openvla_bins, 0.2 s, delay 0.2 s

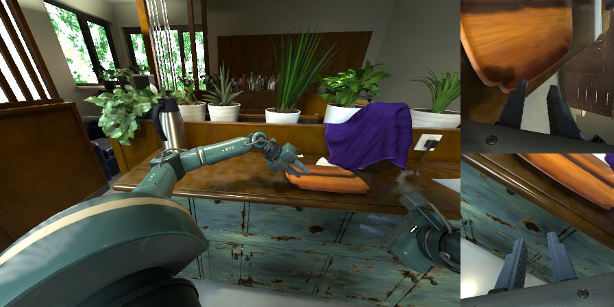R 363 183 395, -2 18 98, 78 -61 13, 26. L 263 70 567, 82 55 16, 48 -51 -72, 26. Head 52 25. Camera 1231, 0 -91 -42

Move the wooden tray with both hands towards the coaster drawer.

137 120 142 125 125 101 60 114 121 156 118 108 129 58 128 128
